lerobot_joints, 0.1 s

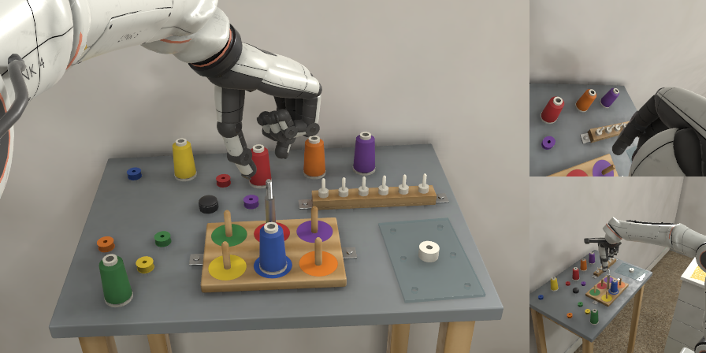R joints 9 10 96 -45 54 38, 669 -159 157, 0 -2 -100, 70 -71 2, 23, tips 21 35 176, 22 98 178, 9 62 105, -14 57 94, -31 56 84. Torso joints 342. Camera -87 -207 627, 83 6 -55, 4 -100 -5
{"j1.pos": 8.6, "j2.pos": 9.9, "j3.pos": 96.4, "j4.pos": -45.3, "j5.pos": 54.0, "j6.pos": 38.5, "grip.pos": 17, "thumb_x.pos": 21.3, "thumb_y.pos": 35.4, "thumb_z.pos": 176.4, "index_x.pos": 21.9, "index_y.pos": 98.2, "index_z.pos": 178.1, "middle_x.pos": 8.7, "middle_y.pos": 61.9, "middle_z.pos": 105.0, "ring_x.pos": -13.9, "ring_y.pos": 57.0, "ring_z.pos": 94.0, "little_x.pos": -30.7, "little_y.pos": 55.7, "little_z.pos": 84.2, "t1.pos": 341.9}

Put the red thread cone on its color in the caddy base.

{"j1.pos": 7.2, "j2.pos": 17.6, "j3.pos": 87.5, "j4.pos": -45.5, "j5.pos": 55.3, "j6.pos": 38.4, "grip.pos": 17, "thumb_x.pos": 21.5, "thumb_y.pos": 34.9, "thumb_z.pos": 176.4, "index_x.pos": 21.7, "index_y.pos": 96.8, "index_z.pos": 178.0, "middle_x.pos": 8.6, "middle_y.pos": 62.1, "middle_z.pos": 105.4, "ring_x.pos": -13.9, "ring_y.pos": 56.9, "ring_z.pos": 93.9, "little_x.pos": -29.5, "little_y.pos": 55.5, "little_z.pos": 84.5, "t1.pos": 341.9}
